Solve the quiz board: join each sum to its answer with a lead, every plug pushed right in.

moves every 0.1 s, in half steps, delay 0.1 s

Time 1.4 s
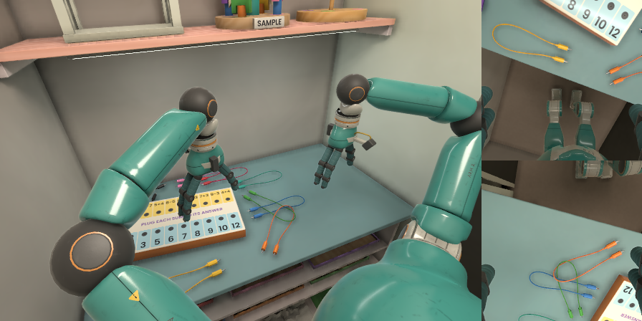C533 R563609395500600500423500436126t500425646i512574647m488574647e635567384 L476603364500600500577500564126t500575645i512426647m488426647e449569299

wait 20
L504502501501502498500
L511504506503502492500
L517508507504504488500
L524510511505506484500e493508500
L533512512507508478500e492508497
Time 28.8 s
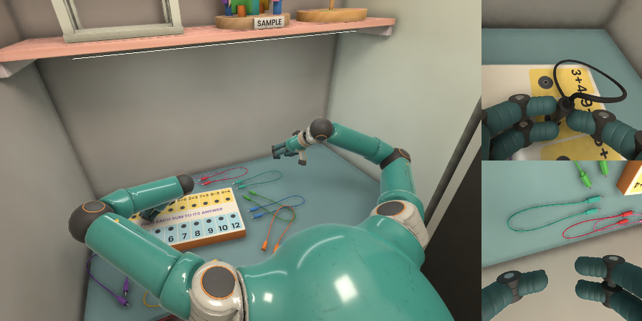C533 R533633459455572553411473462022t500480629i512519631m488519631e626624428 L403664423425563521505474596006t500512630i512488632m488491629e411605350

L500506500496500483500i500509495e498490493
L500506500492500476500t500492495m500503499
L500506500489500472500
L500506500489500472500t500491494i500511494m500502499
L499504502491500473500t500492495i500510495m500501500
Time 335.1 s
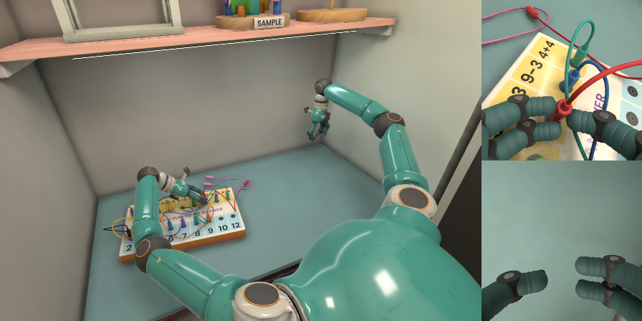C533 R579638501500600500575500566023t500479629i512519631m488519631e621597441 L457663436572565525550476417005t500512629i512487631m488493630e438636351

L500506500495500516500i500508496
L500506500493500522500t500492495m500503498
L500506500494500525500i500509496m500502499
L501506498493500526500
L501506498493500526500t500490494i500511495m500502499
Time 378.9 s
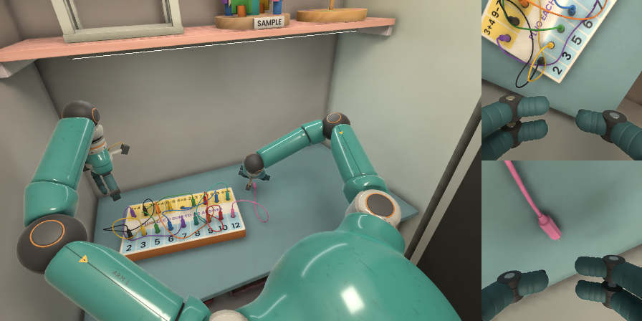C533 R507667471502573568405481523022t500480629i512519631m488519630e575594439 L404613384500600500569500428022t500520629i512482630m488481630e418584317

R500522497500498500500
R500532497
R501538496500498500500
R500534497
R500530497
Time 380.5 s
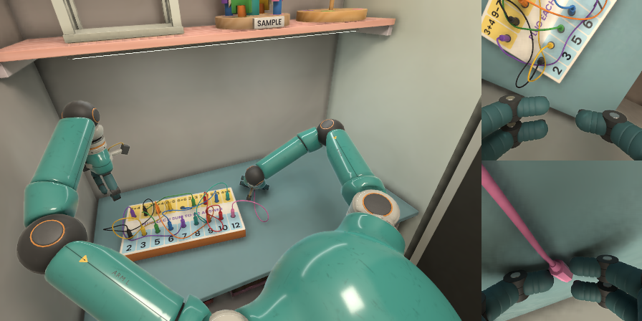C533 R507680470501573568404481522012t500485629i512514631m488515630e572600441 L404613385500600500569500428022t500520629i512482630m488481630e418584317

Rt500499500i500499500m500501500
Rt500503497i500496497m500497498
Rt500508494i500492495m500494496
Rt500511492i500490494m500491495
Rt500507496i500492496m500496499
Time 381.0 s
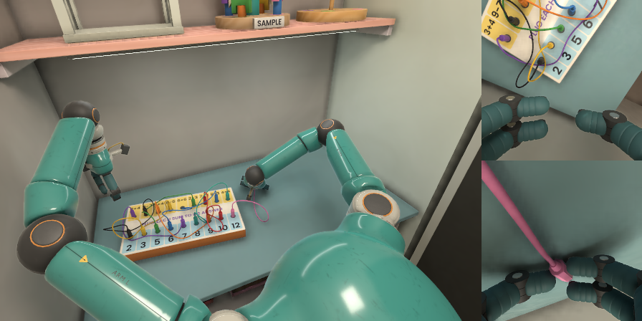C533 R507680470501573568404481522007t500486629i512512631m488510628e572600441 L404613385500600500569500428022t500520629i512482630m488481630e418584317

Rt500504499i500492497m500500502
Rm500503502
Rt500503499i500493497
R500498500i500494497m500502501
R500492500t500502498m500502501
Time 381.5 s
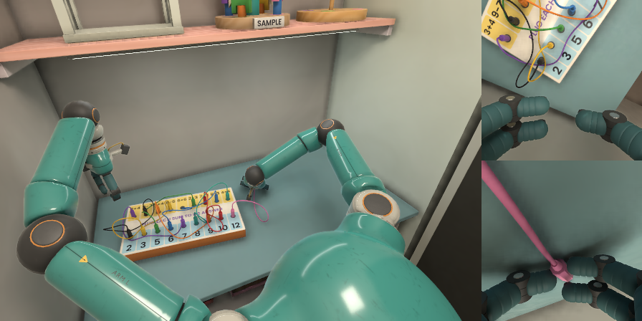C533 R507680470501573568404480522006t500487629i512512631m488508628e572600441 L404613384500600500569500428022t500520629i512482630m488481630e418584317

R500480500t500502499i500495497
R500462500e508474493
R501452498
R500466497t500503499i500495498m500500501
R500488500
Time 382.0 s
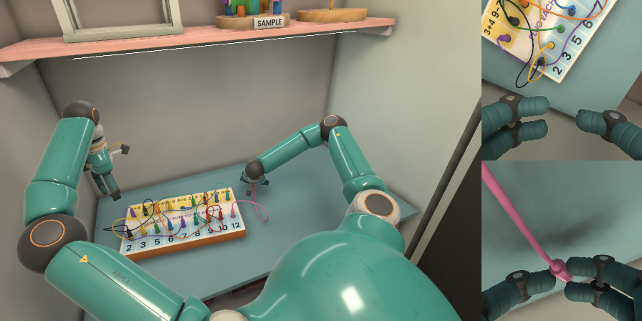C533 R507672470500573568404480522007t500486629i512512631m488509629e574596439 L404613385500600500569500428022t500520629i512482630m488481630e418583317

hold
hold
hold
R492482491500500503500
R483460479498502506500
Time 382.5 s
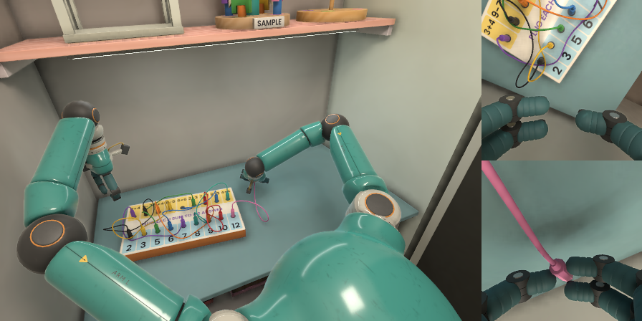C533 R507670470501573568404480522007t500487630i512512631m488509630e574595439 L404613385500600500569500428022t500520629i512482630m488481630e418584317

R470432464494510518500
R459410455487516533500
R452404451480522545500e514462486
R450410453475528551500
R447422458469528552500
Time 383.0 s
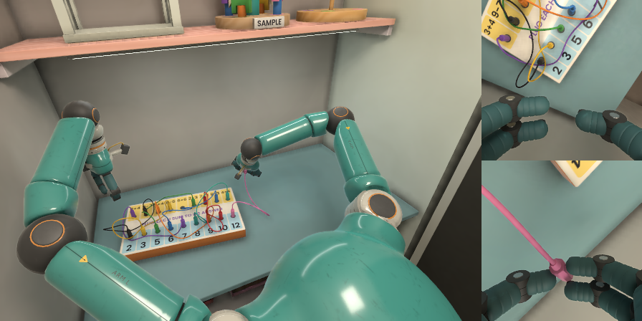C533 R496649459488579560418459539007t500486630i512512631m488509630e576588437 L404613385500600500569500428022t500520629i512482630m488481630e418583317

R447440463465526551500
R444450468462526551500
R441460471459526549500e503500500
R437470473455524546500m500499499
R433476475454522545500t500504498i500494497
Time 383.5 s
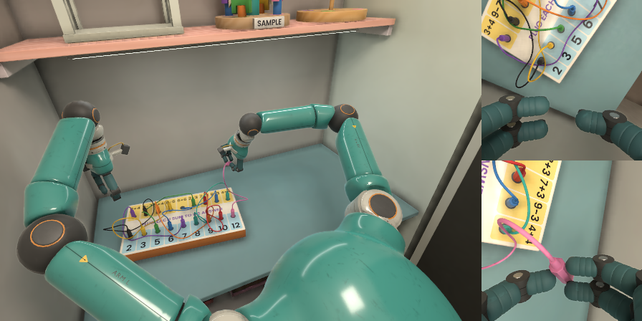C533 R480634448461585535455449574007t500486630i512511631m488509630e578586436 L404614385500600500569500428022t500520629i512482630m488481630e418584317

R429484477449520541500
R423490477446518539500t500505498m500499500
R418496478446514536500t500505497
R413500477443512534500i500493497m500499500e461536510
R402506476440510531500e447546509
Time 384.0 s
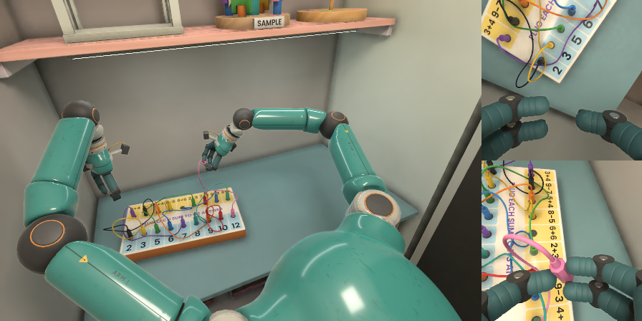C533 R459631441435576502484483597006t500487630i512512631m488508629e573593438 L404613385500600500569500428022t500520629i512482630m488481630e418584317

R393510474441506530500t500504498e431556506
R387516474446502523500i500494497
R389516476455500518500i500494498
R412514479471500510500i500495498
R443508485t500503498m500501501
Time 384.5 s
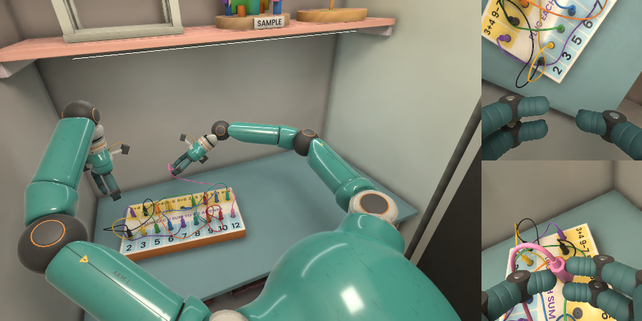C533 R429633433421555471487530594005t500487630i512512632m488508629e552608438 L404613385500600500569500428022t500520629i512482630m488481630e418584317

R471502492498502503500
hold
R502500501502500501500t500502499i500496498
R502500501m500501500
hold
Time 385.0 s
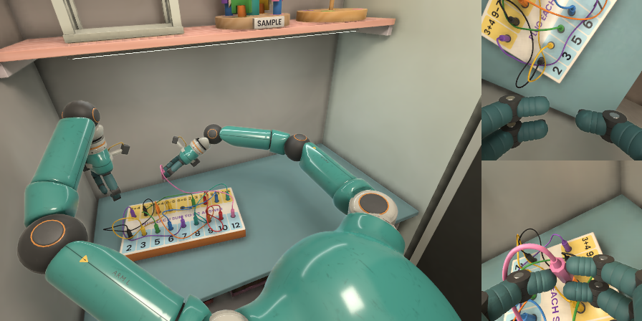C533 R424634431420553471487532594006t500487630i512512632m488508630e544611436 L404613385500600500569500428022t500520629i512482630m488481630e418584317

R503500500
R522500495502500497500
R544504489505500494500
R552518485509500492500
R547540486513500490500e541482512
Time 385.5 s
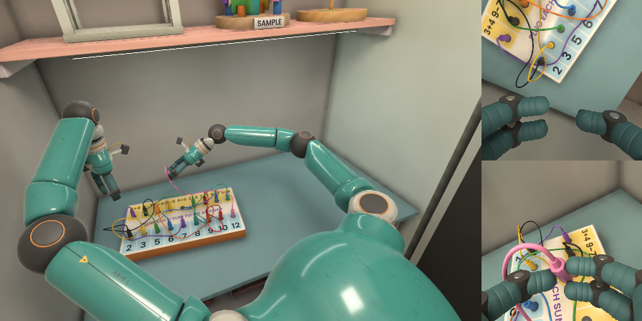C533 R430635430422556472488530595006t500487630i512512632m488509630e549610438 L404613385500600500569500428022t500520629i512482630m488481630e418584317

R526562493510500490500e523498506
R510578497e506524505
R500590500e499540504
R499582502
R500568500
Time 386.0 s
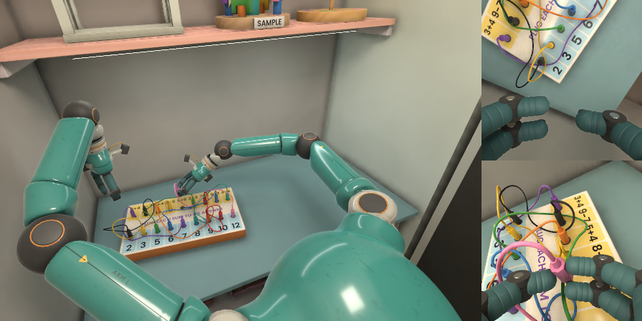C533 R435654428425561475489525596006t500487630i512512632m488509630e555612440 L404613385500600500569500428022t500520629i512482630m488481630e418583317

R500548500503500500500
R500524500
R500508500500500500500
Rt500503498i500495498
hold
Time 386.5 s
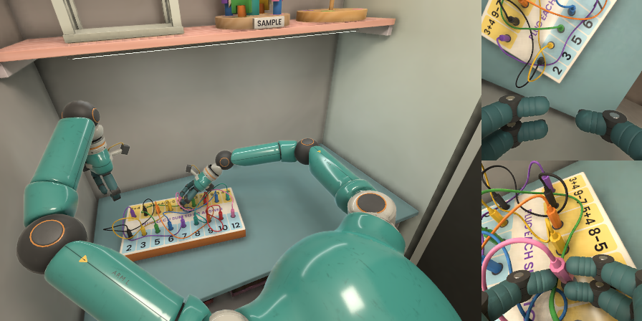C533 R435663428425561476489524596006t500487630i512512632m488509630e554618440 L404613385500600500569500428022t500520629i512482630m488481630e418583317

hold
R500502497
R501504496
R500506497
R500508500t500504498m500499500
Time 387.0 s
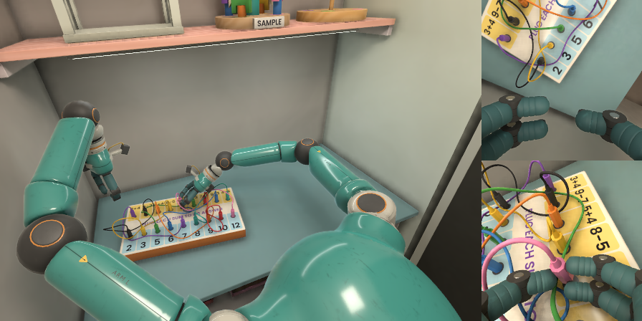C533 R435663428425561476489524596006t500487630i512512632m488509630e554618440 L404613385500600500569500428022t500520629i512482630m488481630e418583317

R500508500501500496500t500506497i500493497m500497499
R500506500503500490500t500509495i500491495m500495498
R500506500506500482500i500490495
R503506500509500476500m500497498
R501506498510500472500t500509495
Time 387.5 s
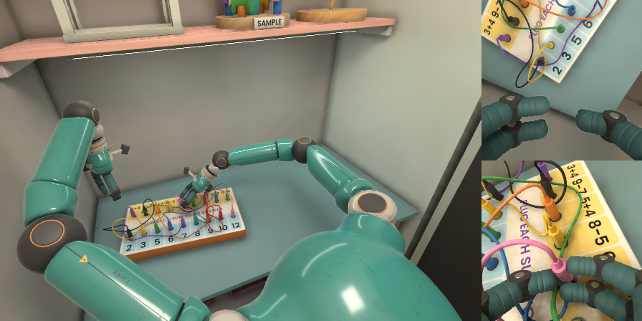C533 R435665428431569478491522597004t500488630i512512632m488505628e551616439 L404613384500600500569500428022t500520629i512482630m488481630e418583317

R500504500510500472500i500489494e455464480
R498504499511500473500
R501502498511500473500t500509494m500499500
R501502498506500482500t500510494i500488494m500498500
R500502500t500512492i500486493m500497499
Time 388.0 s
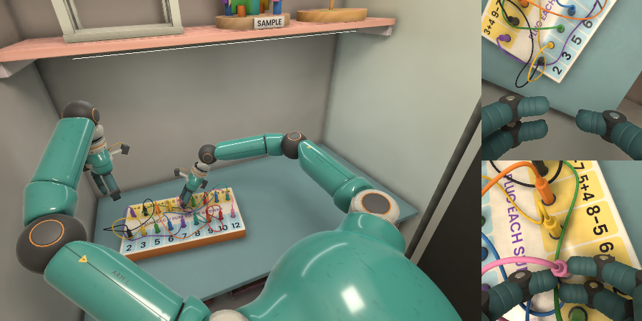C533 R436666428451586486495514599003t500488630i512512632m488504627e541608434 L404613384500600500569500428022t500520629i512482630m488481630e418583317

Rt500510494i500488494m500499500
Rt500512492i500486493m500498499
Rt500514490i500484491m500496498
R502506501499500504500t500516489i500482490m500495497
R503508502497500508500t500517488i500481489m500494497
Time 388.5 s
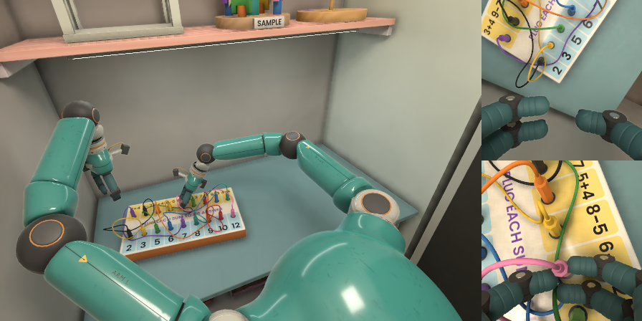C533 R436666428452586486495513599002t500488630i512513633m488502627e539607433 L404613384500600500569500428022t500520629i512482630m488481630e418583317

R503514502t500518487i500480489m500494497
R502522501498500503500
R500526500i500479488
R500522500
R502522501
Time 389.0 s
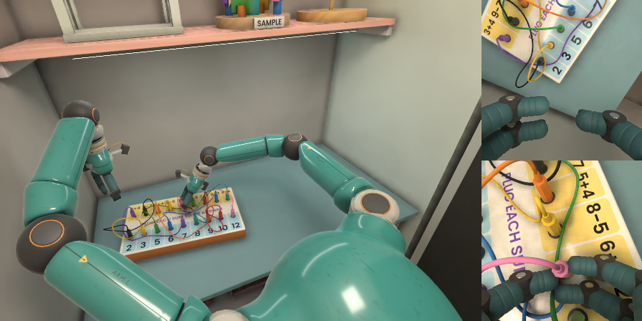C533 R436668428447584485495515599001t500489630i512513633m488500627e541609434 L404613384500600500569500428022t500520629i512482630m488481630e418583317

R502520501500500497500i500482490
R502516501t500510493i500488493m500503500
R502510501t500495497i500503497m500517503
R502504501t500484499i500514498m500524504
R502496501t500481501i500516499
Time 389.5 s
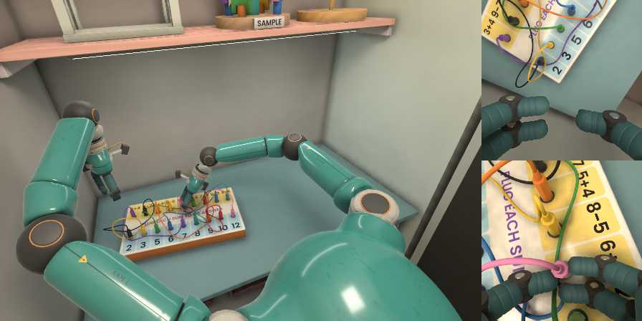C533 R436669428448584485495515599007t500487628i512514631m488509628e541609434 L404614384500600500569500428022t500520629i512482630m488481630e418583317

R498478499t500484502m500515501
R498472499499500504500t500494501i500506500
R498478506491500518500t500499500
R497486510481498533500
R497488513476498540500e551552525
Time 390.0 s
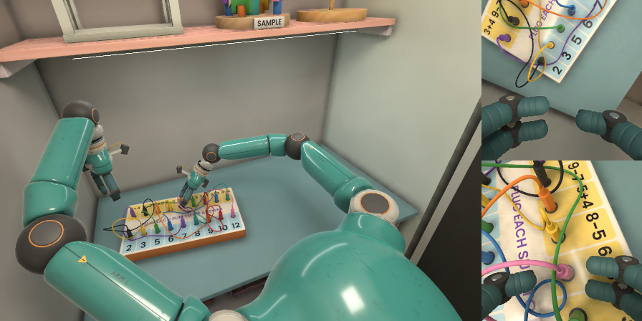C533 R436664428441578480493519598041t500470630i512528631m488528630e544610436 L404613384500600500569500428022t500520629i512482630m488481630e418583317

R496488512477498538500t500501500i500499500e543554519
R497492508486498524500
R500498503495500509500
R500498500
hold
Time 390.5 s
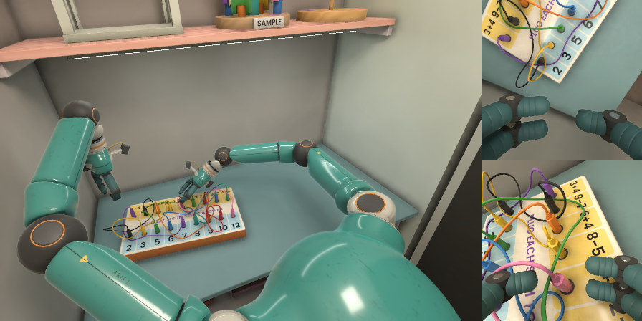C533 R435661430425560470487530594040t500471630i512528631m488528630e553620440 L404613385500600500569500428022t500520629i512482630m488481630e418584317

Rt500496500i500504500m500504500
R498500499501500496500t500493506i500513512m500513512
R498500499503500492500t500485514i500517515m500516515
R500498500503500492500t500475514i500521512m500520512
R500498500503500492500t500475509i500518506m500518506
R498498499503500490500i500516502m500515502
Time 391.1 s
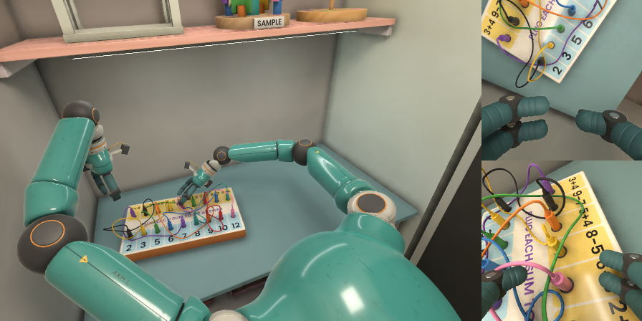C533 R435661430428563472488529595074t500455643i512546645m488546644e552618439 L404613384500600500569500428022t500520629i512482630m488481630e418584317

R498500499506500487500t500489500m500510501
R498498499504500488500t500493498
R498498499503500490500
R500498500503500492500t500496499
R500500500503500492500t500498499
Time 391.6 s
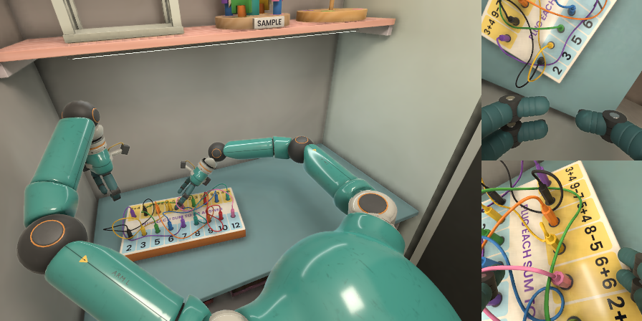C533 R434661430435571474491527596109t500435645i512562647m488562647e547614438 L404613385500600500569500428022t500520629i512482630m488481630e418584317

R498500499503500490500t500499500
R498498499506500487500
R498498499504500488500t500501500
R498498499505500491500
R500500500505500491500t500502500
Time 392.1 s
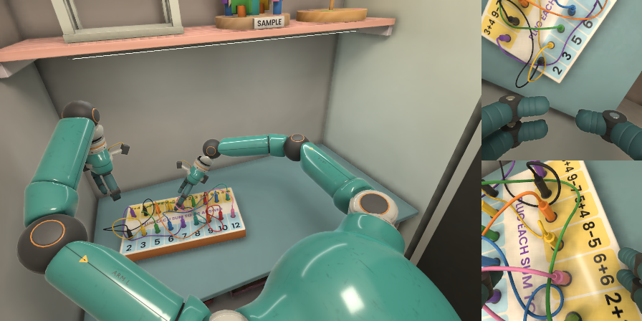C533 R434661430442578477493523597111t500434645i512562647m488562647e543611435 L404613384500600500569500428022t500520629i512482630m488481630e418584317

R501496498503500490500
R507488501
R514478501t500501501
R521470499
R523462493
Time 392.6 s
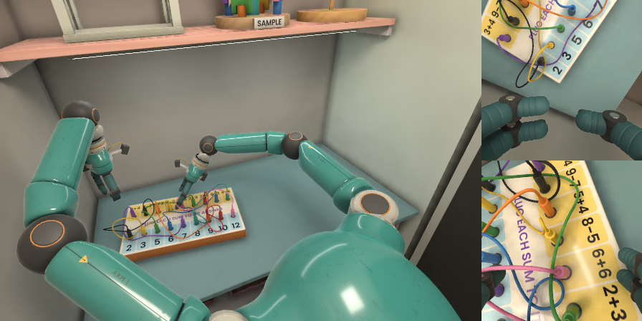C533 R436659430447582479495522597108t500437645i512562647m488562647e542608434 L404613385500600500569500428022t500520629i512482630m488481630e418584317

R529456480e532460505
R533452468e535458505
R532452456t500498499
R528458448t500496499
R526464444t500495499
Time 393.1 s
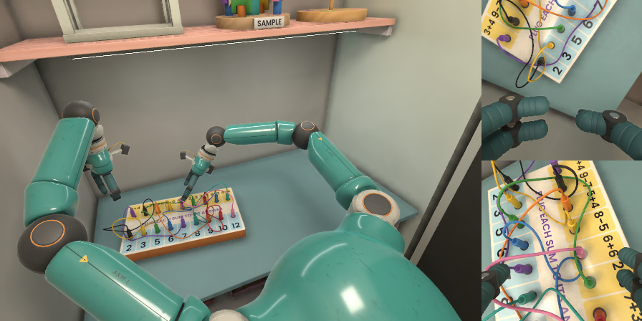C533 R444647424447582479495521598105t500440646i512562647m488562647e551599436 L404614385500600500569500428022t500520629i512482630m488481630e418584317

R523468442t500497499
R519472441t500500499
R517476440t500501500e509470492
R514482450
R511486463
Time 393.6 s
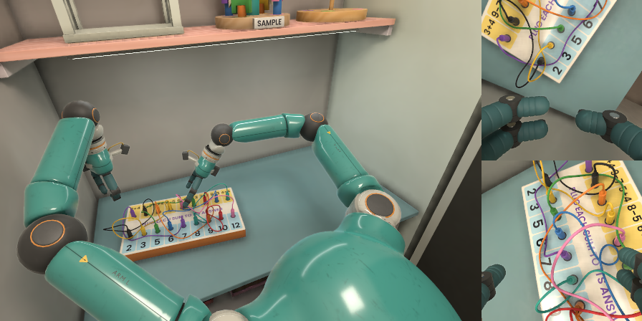C533 R450639408447582479495521598108t500436645i512562647m488562647e556591435 L404613385500600500569500428022t500520629i512482630m488481630e418584317

R506494482
R501498496500500500500
hold
hold
R504484498 Lt500504500i500495500m500496500
R514466498 Lt500512501i500487500m500488500
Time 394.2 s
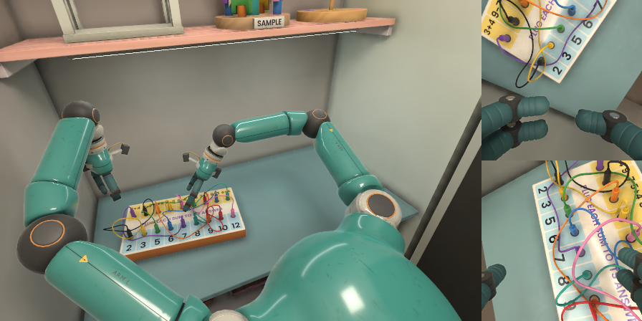C533 R452637403447582479495521598108t500437645i512562647m488562647e556589434 L404613385500600500569500428022t500520629i512482630m488481630e418584317

R539450495 Lt500516506i500479511m500480511
R566446491 Lt500517512i500486511m500486511
R586458489e580478502 Lt500511510
R590474490e586486502 Li500496503m500496503
R573486492e566496501 Li500497502m500497502
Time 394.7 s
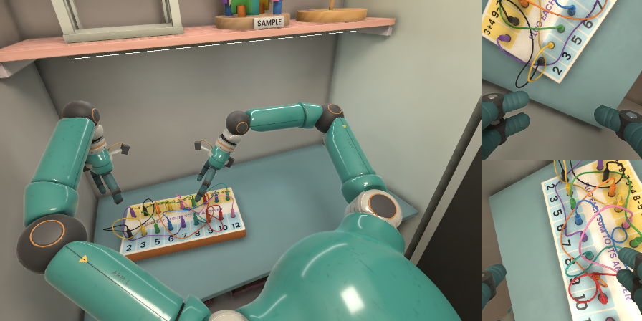C533 R465625402447582480495521598108t500437645i512562647m488562647e569584434 L404613385500600500569500428061t500540640i512462641m488462641e418584317

R548494495e546500500 Lt500501500
R522500497 Lt500500499
hold
Lt500500501
Lt500500501
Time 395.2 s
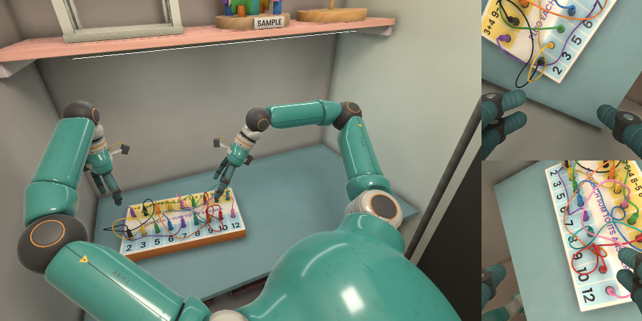C533 R477623401447582480495521598108t500437645i512562647m488562647e580583435 L404613385500600500569500428066t500542641i512459643m488459643e418584317

hold
hold
hold
L502500501
hold
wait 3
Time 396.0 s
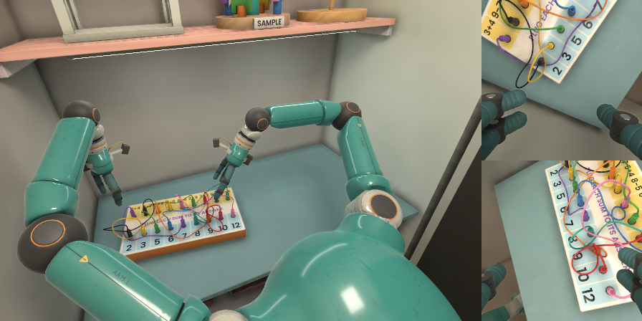C533 R477623401447582479495521598108t500437645i512562647m488562647e579583435 L404613385500600500569500428066t500542642i512459643m488459643e418584317

hold
hold
hold
hold
hold
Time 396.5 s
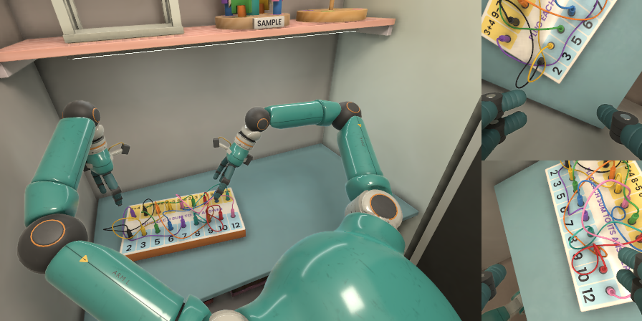C533 R477623401447582479495521598108t500437645i512562647m488562647e579583435 L404613385500600500569500428066t500542642i512459643m488459643e418584317

done
